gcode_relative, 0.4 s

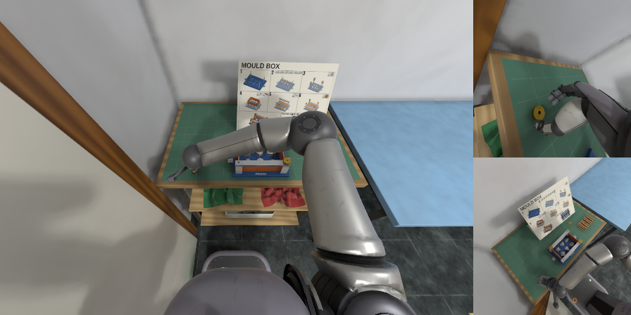R 457 174 821, 0 -1 -100, 86 50 0, 42, tips 12 12 104, 20 66 105, 5 67 105, -8 34 55. Base. Head 0 54. Camera 124 -1 1352, 58 0 -81, 0 -100 0

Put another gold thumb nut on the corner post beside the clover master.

G91 G1 X0.1 Y-0.2 Z-1.0 A0.0 B0.0 C0.0 S42.2
